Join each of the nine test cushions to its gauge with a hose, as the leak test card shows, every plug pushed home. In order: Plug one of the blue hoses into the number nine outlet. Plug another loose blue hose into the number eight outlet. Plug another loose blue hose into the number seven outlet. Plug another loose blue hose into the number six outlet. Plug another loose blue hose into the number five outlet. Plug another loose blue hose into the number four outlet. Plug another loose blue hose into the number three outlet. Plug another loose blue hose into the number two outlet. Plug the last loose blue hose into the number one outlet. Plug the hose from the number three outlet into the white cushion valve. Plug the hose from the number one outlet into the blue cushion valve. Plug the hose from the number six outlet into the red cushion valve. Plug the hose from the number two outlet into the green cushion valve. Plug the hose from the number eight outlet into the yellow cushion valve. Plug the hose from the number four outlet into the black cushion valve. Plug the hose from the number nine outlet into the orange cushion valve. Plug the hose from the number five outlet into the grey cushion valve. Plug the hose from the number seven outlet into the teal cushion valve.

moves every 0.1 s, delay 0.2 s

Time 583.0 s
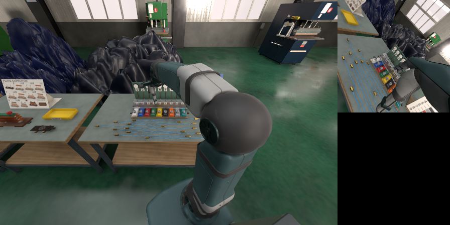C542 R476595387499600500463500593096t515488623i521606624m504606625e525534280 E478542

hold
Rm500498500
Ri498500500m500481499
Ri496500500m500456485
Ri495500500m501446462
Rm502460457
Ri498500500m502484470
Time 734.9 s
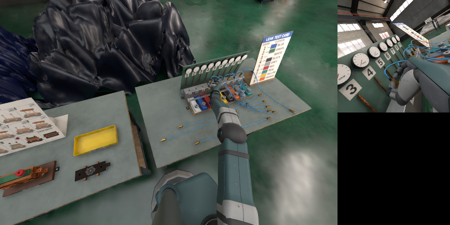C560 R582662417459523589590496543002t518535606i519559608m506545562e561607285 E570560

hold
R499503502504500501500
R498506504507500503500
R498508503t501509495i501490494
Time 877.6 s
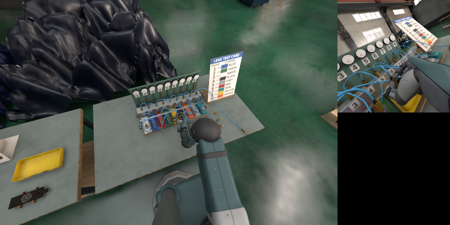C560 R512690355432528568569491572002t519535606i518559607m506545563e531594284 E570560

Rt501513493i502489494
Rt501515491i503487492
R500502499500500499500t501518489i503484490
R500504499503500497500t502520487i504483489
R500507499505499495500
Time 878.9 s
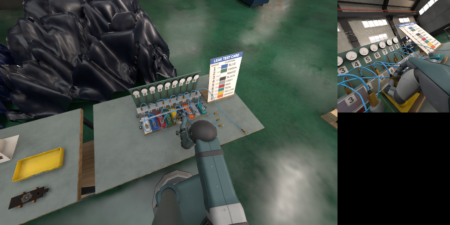C560 R512694355434527570566479572000t524537605i519559607m506545563e531601286 E570560

R501500500t498514492i502486492
Rt499505498i501495498
Rt501499500i500501500
Rt500497500i499503500
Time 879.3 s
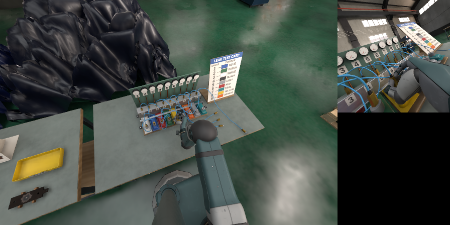C560 R513693355434528570566479572001t523536605i520559607m506545563e531600286 E570560

Rt500496500i499504499
Rt497493502i499505500m500499505
Rt494493502m500498507
Rt495496500i499502501m500498507
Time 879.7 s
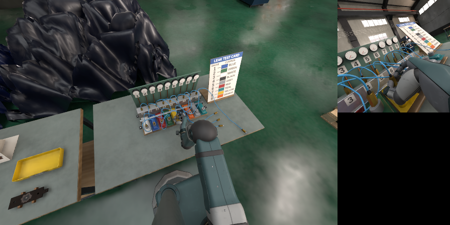C560 R513694355434528570567479572008t523531606i519564607m506544564e531601285 E570560

R502499498t497499499m500500506
R510494489500502500500m500501504
R520488480500503499500t499500500m500501503
R525478475500504497500
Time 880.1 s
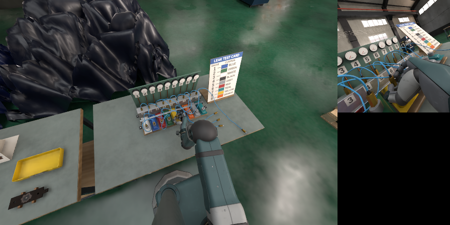C560 R514693353434528570567479571012t518527606i518566608m506543573e532599285 E570560

R526470477498504494500
R523471485496503489500
R521479492495502484500
R518486497494501482500t500503499i500497499m500500499
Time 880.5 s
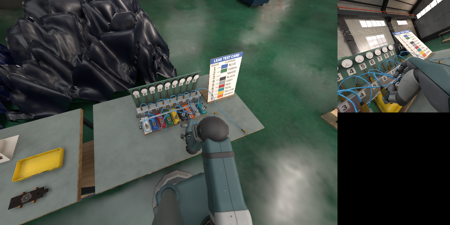C560 R525683345441536573569475568012t518528606i518566608m506543574e537586283 E570560

R516490499493500482500t500501500i500499500m500500501
R515492500492499482500t500504499i501496499m500500499
R515493500492498482500t500500501i500500501m500500501
R515494500492498482500i500501500
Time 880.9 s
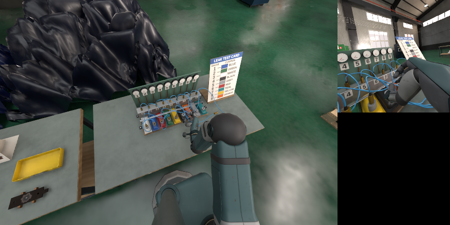C560 R532679344453556568561465571009t518529606i518564607m506543574e541574278 E570560

R515494501492497482500
R515495501492497483500
R515496500492496483500
R515497500491496483500
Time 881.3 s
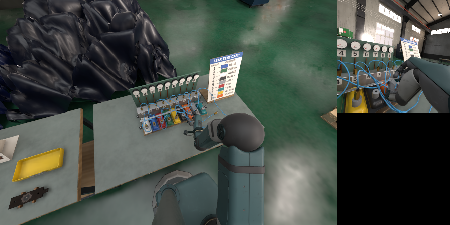C560 R540677344469575558547459578010t518529607i518565607m506543574e544566273 E570560

R515497501491495483500
R516497501491495483500
R516497501491494484500
R515498501491494484500
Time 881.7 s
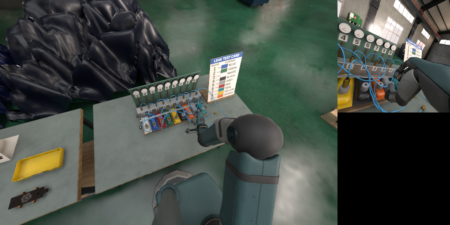C560 R546677343484586548533459585010t518529607i518565607m506543575e547560268 E570560

R515498501491493484500
R516499501490493485500
R516500501490492485500
R515501501490491485500
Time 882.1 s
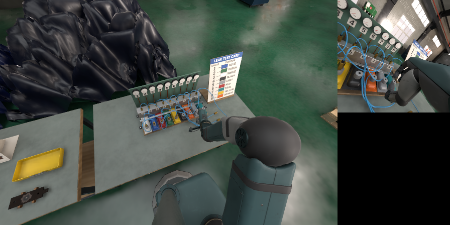C560 R553677343500594535515465593010t518529607i518565607m506543575e549556265 E570560

R515502501490491486500
R516503501490491487500
R516504500490490487500
R516505500490490487500
